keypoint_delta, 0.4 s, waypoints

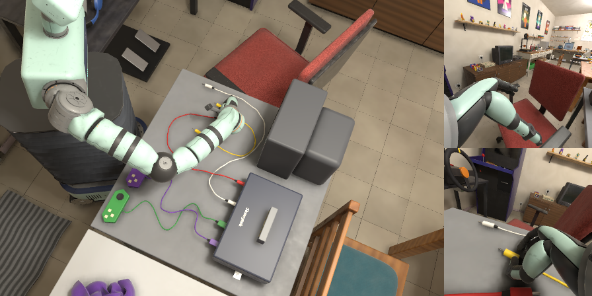R 65 1301 720, -40 87 28, 58 1 81, 9, tips 14 24 90, 15 55 91, 5 37 62. L -65 1070 1093, 45 65 -61, -82 3 -57, 81, tips 13 10 103, 18 -89 104, 3 -89 105. Base. Camera 1305, 5 92 39, 100 -5 0

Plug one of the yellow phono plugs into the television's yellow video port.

R503500505503500504498500496t501500500i500501501m500500501 L500500500 B500500500
